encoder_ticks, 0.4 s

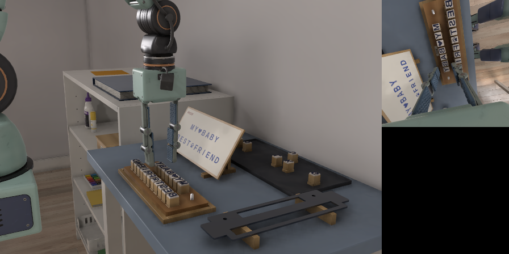R joints -16 10 -7 133 2 38 95, 362 51 59, 0 0 -100, -100 -4 0, 39. Torso joints 270. Base. Camera 59 -675 333, 44 86 -26, 89 -46 0
1871,2158,1967,3556,2067,2478,3126,39,270,0,0,2048

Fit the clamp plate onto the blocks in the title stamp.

1998,2156,1947,3487,2075,2549,2708,92,270,0,0,2048
